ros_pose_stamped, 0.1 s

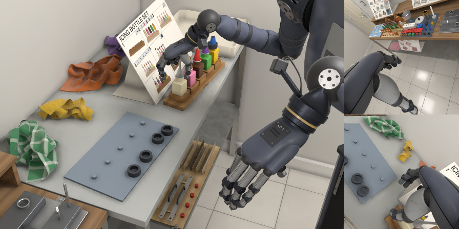R 312 -493 206, -1 0 -100, 88 -48 0, 59, tips 15 10 124, 23 84 125, 6 84 126, -10 40 66, -22 39 60. L 498 201 437, 0 0 -100, -100 0 0, 96, tips 15 12 123, 21 -106 124, 4 -106 125, -13 -107 122, -28 -104 102. Camera 856 610 997, -34 -71 -62, -90 44 0
right_pose: {position: {x: 0.3116, y: -0.4927, z: 0.2060}, orientation: {x: -0.860, y: -0.510, z: 0.004, w: 0.000}}
right_gripper: {position: 0.0588}
right_thumb: {thumb_x: 0.0148, thumb_y: 0.0101, thumb_z: 0.1242}
right_index: {index_x: 0.0232, index_y: 0.0840, index_z: 0.1252}
right_middle: {middle_x: 0.0062, middle_y: 0.0837, middle_z: 0.1256}
right_ring: {ring_x: -0.0097, ring_y: 0.0398, ring_z: 0.0659}
right_little: {little_x: -0.0216, little_y: 0.0390, little_z: 0.0597}
left_pose: {position: {x: 0.4981, y: 0.2015, z: 0.4367}, orientation: {x: -0.707, y: 0.707, z: 0.000, w: 0.000}}
left_gripper: {position: 0.0960}
left_thumb: {thumb_x: 0.0151, thumb_y: 0.0120, thumb_z: 0.1231}
left_index: {index_x: 0.0211, index_y: -0.1057, index_z: 0.1242}
left_middle: {middle_x: 0.0040, middle_y: -0.1062, middle_z: 0.1253}
left_ring: {ring_x: -0.0125, ring_y: -0.1069, ring_z: 0.1215}
left_little: {little_x: -0.0281, little_y: -0.1044, little_z: 0.1022}

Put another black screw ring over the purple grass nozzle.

right_pose: {position: {x: 0.3399, y: -0.4676, z: 0.1736}, orientation: {x: -0.858, y: -0.514, z: 0.002, w: -0.002}}
right_gripper: {position: 0.0592}
right_thumb: {thumb_x: 0.0150, thumb_y: 0.0097, thumb_z: 0.1242}
right_index: {index_x: 0.0232, index_y: 0.0842, index_z: 0.1252}
right_middle: {middle_x: 0.0062, middle_y: 0.0839, middle_z: 0.1256}
right_ring: {ring_x: -0.0097, ring_y: 0.0398, ring_z: 0.0660}
right_little: {little_x: -0.0214, little_y: 0.0391, little_z: 0.0598}
left_pose: {position: {x: 0.4981, y: 0.2013, z: 0.4367}, orientation: {x: -0.708, y: 0.707, z: 0.000, w: 0.000}}
